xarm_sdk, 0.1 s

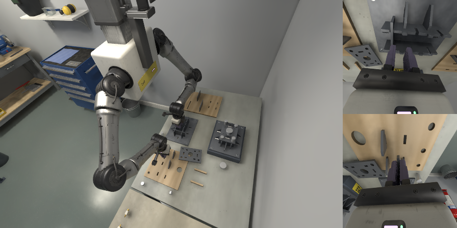R 225 -254 83, 1 0 -100, -98 -20 -1, 6. L 241 -16 106, 1 -1 -100, 10 99 -1, 22. Base. Camera 556 -600 1022, -34 55 -76, 91 38 -13
right.set_servo_cartesian([225.0, -254.2, 83.5, -179.5, 0.1, -78.7])
right.set_gripper_position(50)
left.set_servo_cartesian([241.1, -16.0, 105.5, -179.6, 0.5, 174.1])
left.set_gripper_position(197)
base.move(0.0, 0.0, 0.0)

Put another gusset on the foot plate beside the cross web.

right.set_servo_cartesian([241.3, -201.0, 95.2, -179.6, 0.1, -62.2])
right.set_gripper_position(0)
left.set_servo_cartesian([244.2, 39.6, 106.9, -179.9, 0.2, 163.0])
